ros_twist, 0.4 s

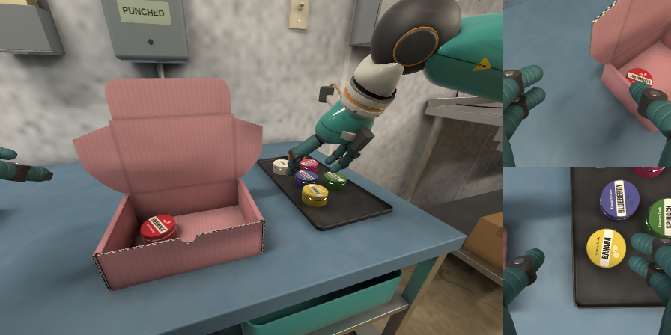R 500 -249 99, 51 3 -86, 5 -100 -1, 79, tips 0 -49 145, 12 48 146, -12 48 147. L 499 196 158, 62 -54 -57, -65 -76 0, 79, tips 0 49 145, 12 -48 147, -12 -48 147. Base. Head -17 25. Camera 195 -27 263, 87 -26 -42, -29 -96 0

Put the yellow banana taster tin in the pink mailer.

right_twist: {linear: {x: 0.026, y: -0.051, z: -0.059}, angular: {x: -0.01, y: 0.00, z: -0.23}}
right_gripper: {position: 0.080}
right_thumb: {thumb_x: 0.000, thumb_y: 0.000, thumb_z: 0.000}
right_index: {index_x: 0.000, index_y: 0.000, index_z: 0.000}
right_middle: {middle_x: 0.000, middle_y: 0.000, middle_z: 0.000}
left_twist: {linear: {x: 0.000, y: 0.000, z: 0.000}, angular: {x: 0.00, y: 0.00, z: 0.00}}
left_gripper: {position: 0.079}
left_thumb: {thumb_x: 0.000, thumb_y: 0.000, thumb_z: 0.000}
left_index: {index_x: 0.000, index_y: 0.000, index_z: 0.000}
left_middle: {middle_x: 0.000, middle_y: 0.000, middle_z: 0.000}
cmd_vel: {linear: {x: 0.000, y: 0.000}, angular: {z: 0.000}}
head: {pan: 0.00, tilt: 0.00}
